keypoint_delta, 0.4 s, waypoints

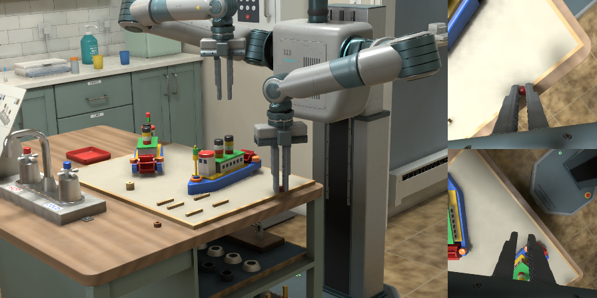R -10 399 1996, 0 100 0, 100 0 -8, 18. L 131 584 1699, 0 100 0, 98 0 19, 13. Base. Camera 611, -1 27 96, 100 3 0

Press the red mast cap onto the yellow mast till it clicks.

R500500500 L489477501488500497512501503 B500500500
